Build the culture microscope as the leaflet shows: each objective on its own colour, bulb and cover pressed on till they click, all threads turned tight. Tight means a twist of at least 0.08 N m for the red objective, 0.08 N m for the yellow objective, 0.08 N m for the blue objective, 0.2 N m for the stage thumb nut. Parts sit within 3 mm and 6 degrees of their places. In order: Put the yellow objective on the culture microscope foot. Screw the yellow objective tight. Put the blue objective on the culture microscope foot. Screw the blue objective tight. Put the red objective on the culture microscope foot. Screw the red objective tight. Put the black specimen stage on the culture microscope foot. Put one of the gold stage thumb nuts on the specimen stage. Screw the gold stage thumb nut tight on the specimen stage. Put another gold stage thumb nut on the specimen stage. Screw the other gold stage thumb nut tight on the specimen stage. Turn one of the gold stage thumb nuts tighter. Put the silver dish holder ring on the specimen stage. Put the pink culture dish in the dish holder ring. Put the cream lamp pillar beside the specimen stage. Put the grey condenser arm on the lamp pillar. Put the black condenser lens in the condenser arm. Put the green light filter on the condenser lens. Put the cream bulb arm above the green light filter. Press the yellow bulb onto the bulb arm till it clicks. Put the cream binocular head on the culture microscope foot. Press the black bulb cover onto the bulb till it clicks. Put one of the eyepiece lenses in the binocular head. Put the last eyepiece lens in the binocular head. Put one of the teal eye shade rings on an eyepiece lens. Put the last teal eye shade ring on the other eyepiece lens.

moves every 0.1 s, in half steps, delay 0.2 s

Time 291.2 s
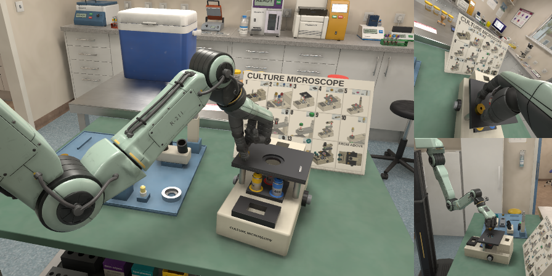C528 R525605426502600501579498561000t504543649i534568650m508554585r486551575e445587354

Rt514507498i494493496
Rt514507498i493492496
Rt515508498i493492496
Rt515508498i494491497
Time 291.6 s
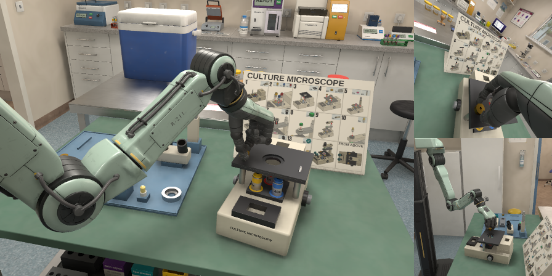C528 R526605426502600501579498561002t507542648i530571650m508554585r486551575e445587354

Rt516509498
Rt512496501i497502500
Rt509493501i499505500
Rt506492501i500507500
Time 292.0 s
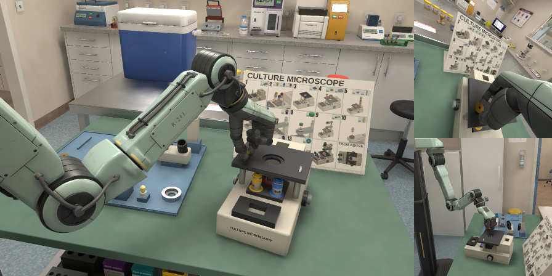C528 R527605425502600501580498561004t511540648i522573650m508554585r486551575e445587354

Rt499496500i503504500
Rt491500500i508500500
Rt485505500i513495500
Rt485509500i513492500
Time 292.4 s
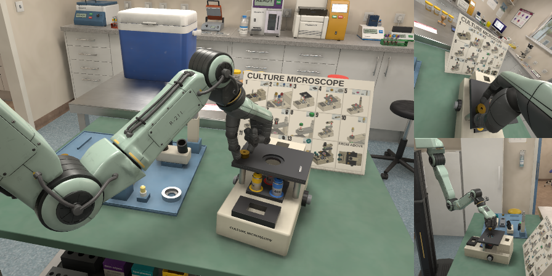C528 R525605426502600501579498561016t517532649i523580650m508554585r486551575e445587354

Rt492509500i508492500
Rt501510500i500491499
Rt509512499i495488497
Rt511512498i494488496
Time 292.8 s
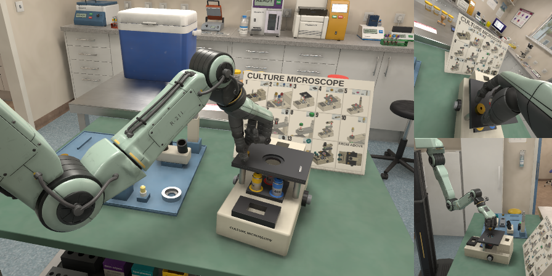C528 R525605426502600501579498561003t501541649i538571650m508554585r486551575e445587354

Rt511507499i495492497
Rt511506499
Rt512506499i494493497
Rt513507499i493493497
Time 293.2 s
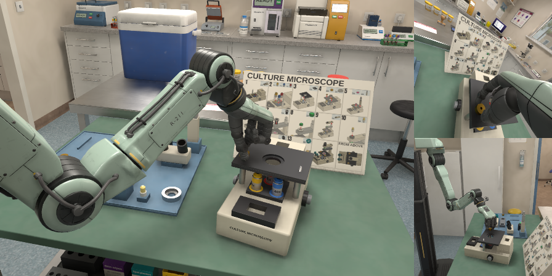C528 R525605426502600501579498561000t504543649i535568650m508554585r486551575e445588354

Rt515507498i493493496
Rt515508498i494492496
Rt516508497i495491496
Ri495491497
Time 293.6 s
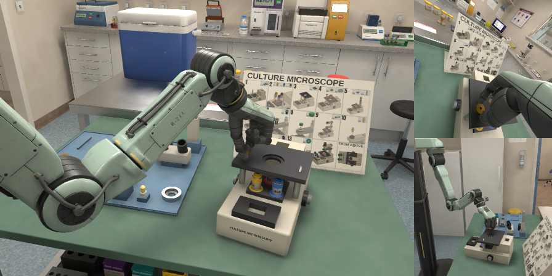C528 R526605426502600501579498561003t507541648i528572650m508554585r486551575e445587354

Rt514511498
Rt507497501i497503500
Rt507494501i499506500
Rt504495500i500505500
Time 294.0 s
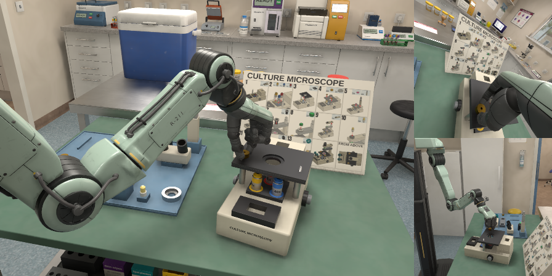C528 R525605426502600501579498561008t513537648i522574650m508554585r486551575e445587354

Rt496499500i506502500
Rt488503500i512497500
Rt485508500i515493500
Rt489509500i511491500
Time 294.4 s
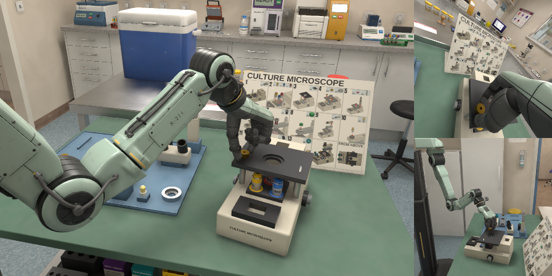C528 R525605426502600501579498561015t515532649i525579650m508554585r486551575e445587354

Rt497509499i503491499
Rt505511499i496490498
Rt510512499i493488497
Rt511507500i494492497
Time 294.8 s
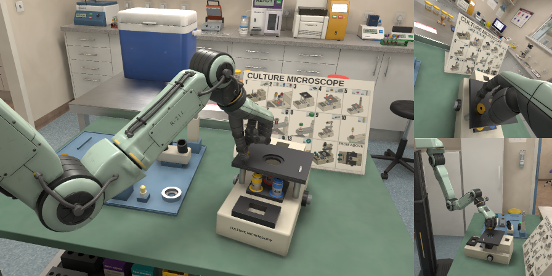C528 R525605426502600501580498561000t503542649i537569650m508554585r486551575e445587354

hold
Rt512507499i495493497
Rt513507499i495492497
Rt514507498i493492496
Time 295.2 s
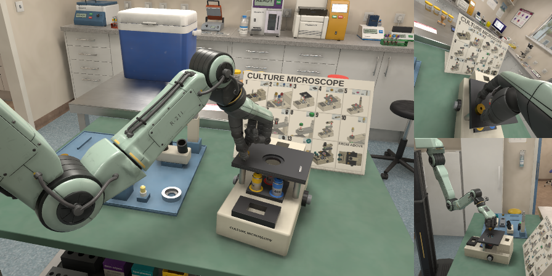C528 R525605426502600501579498561000t504543649i534569650m508554585r486551575e445587354

Rt515507498
Rt515508497i494491496
Rt516509497i495491496
hold
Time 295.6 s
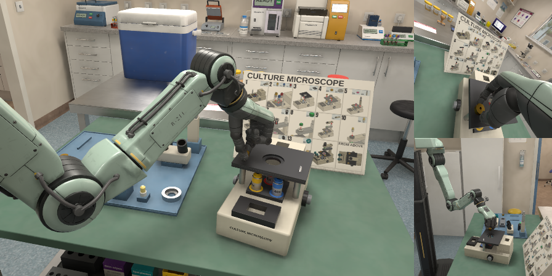C528 R526605426502600501579498561003t507541648i528572650m508554585r486551575e445587354

Rt509497501i496503500
Rt507495501i498505500
Rt505495500i499505500
Rt498497500i503503500
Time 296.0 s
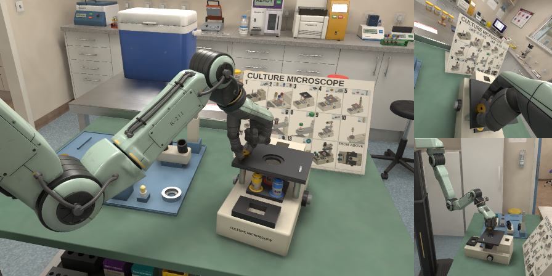C528 R525605426502600501579498561011t515535649i522576650m508554585r486551575e445587354

Rt490501500i509499500
Rt485506500i514494500
Rt486509500i513492500
Rt494509500i507492500
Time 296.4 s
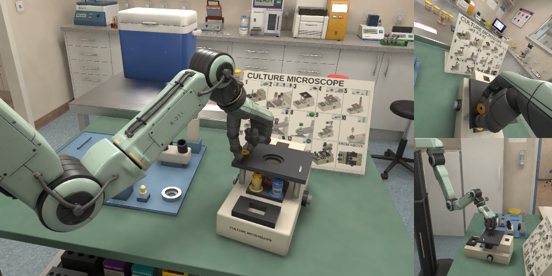C528 R525605426502600501579498561015t511533649i528578650m508554585r486551575e445587354

Rt503510500i499491499
Rt510512499i494488497
Rt510511498i493488496
Rt511507499i495492497
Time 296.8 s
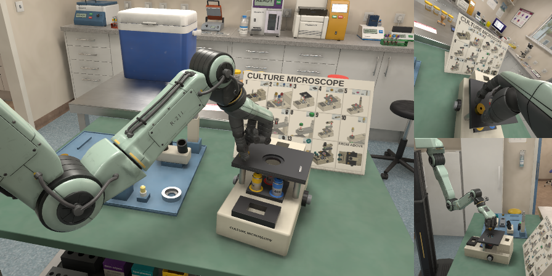C528 R525605426502600501580498561000t503543649i536568650m508554585r486551575e445587354

Ri495492497
Rt513506499i495493497
Rt514507498i494493496
Rt515507498i493492496
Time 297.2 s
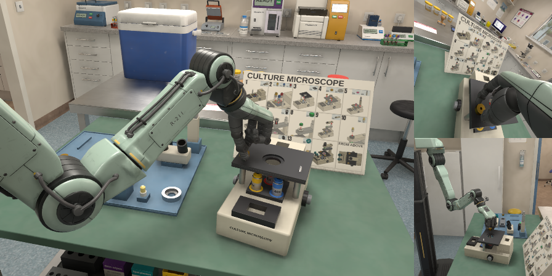C528 R525605426502600501579498561000t504543649i534569650m508554585r486551575e445587354

Rt515507498i493492496
Rt515508498i494491497
Rt516509498i496490497
Ri498490497
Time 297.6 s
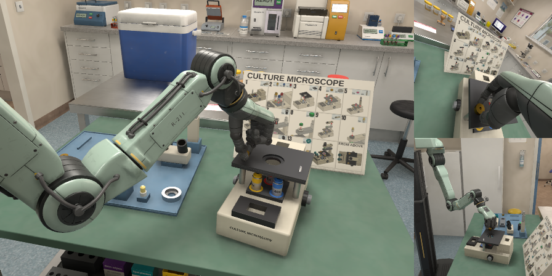C528 R526605426502600501579498561004t507541647i526572650m508554585r486551575e445587354

Rt509494501i498504500
Rt507491501i499508500
Rt503493501i501506500
Rt494498500i507502500
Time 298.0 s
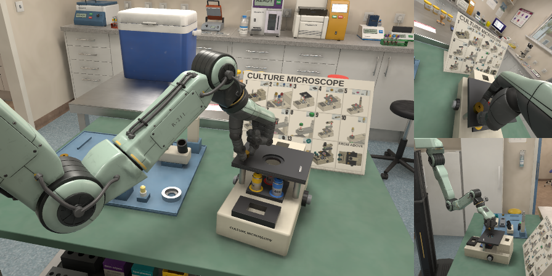C528 R526605425502600501580498561009t516537648i521575650m508554585r486551575e445588354

Rt487503500i513496500
Rt485508500i514493500
Rt491509500i510492500
Rt499510500i502491499
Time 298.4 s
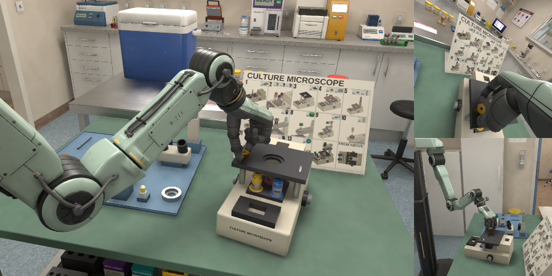C528 R525605426502600501579498561012t508534649i532577650m508554585r486551575e445587354

Rt507511499i495489498
Rt510512499i493488497
Rt511507500i495492498
Rt512507499i496493497
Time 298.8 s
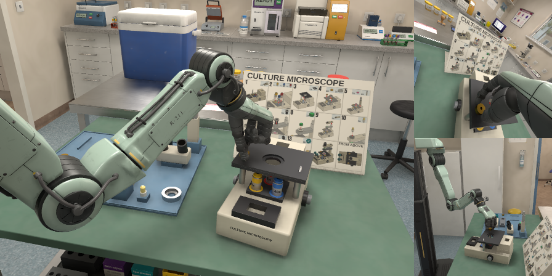C528 R525605426502600501579498561000t503543649i535568650m508554585r486551575e445587354

Rt512507499i495493497
Rt513507498i494493496
Rt514507498i493493496
Rt515508498i494492496
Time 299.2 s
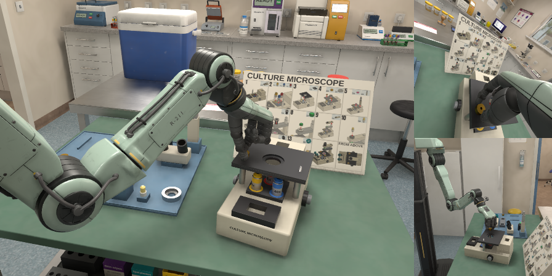C528 R525605426502600501579498561001t505542649i533570650m508554585r486551575e445587354

Rt515508498i494491497
Rt515509498i495491497
Rt515510498
Rt508497500i497503500
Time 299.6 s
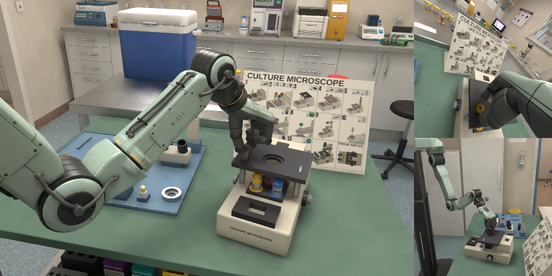C528 R526605426502600501579498561005t509539648i525573650m508554585r486551575e445587354

Rt507494500i498505500
Rt505495500i500505500
Rt497498500i505502500
Rt489502500i511498500
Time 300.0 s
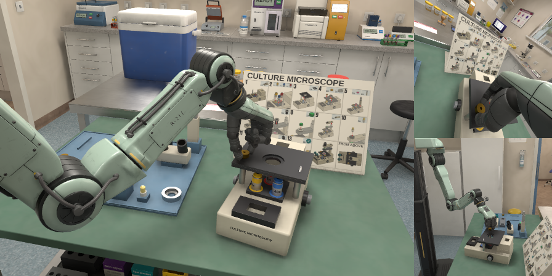C528 R525605426502600501579498561014t518533649i521578650m508554585r486551575e445587354

Rt485507500i514494500
Rt487509500i512492500
Rt495509500i505492499
Rt504511500i497490498
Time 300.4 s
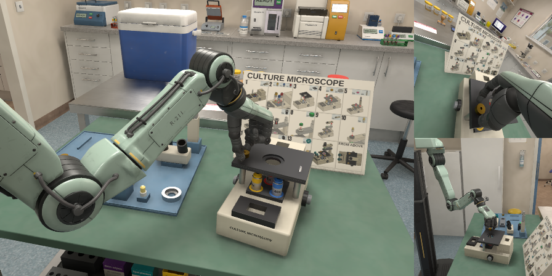C528 R525605426502600501579498561010t505536649i535575650m508554585r486551575e445587354

Rt510512499i493488497
Rt512507500i494491498
Ri495492497
Rt512506499i495492497
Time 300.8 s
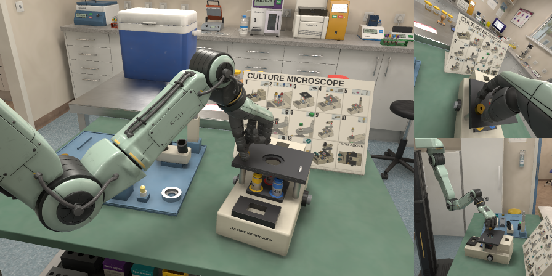C528 R525605426502600501580498561000t504544649i535568650m508554585r486551575e445587354

Rt512507498i494493496
Rt514507498i494493496
Rt515507498i494492496
Rt515508498i494492497
